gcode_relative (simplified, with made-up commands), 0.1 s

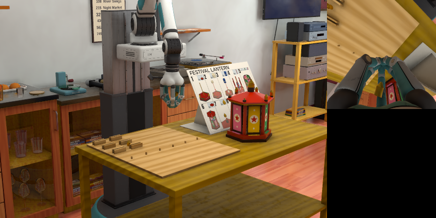R 513 -217 151, 0 0 -100, 36 93 0, 1, tips 0 -9 144, 6 -2 144, 5 6 144, -5 8 144, -8 -3 143. Base. Camera 1928 -1527 605, -73 65 -24, 67 75 0

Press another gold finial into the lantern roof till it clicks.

G91 G1 X17.4 Y13.0 Z8.2 A-0.1 B0.1 C-2.0 S10.6
M100 (ring) -1.1 1.0 1.0
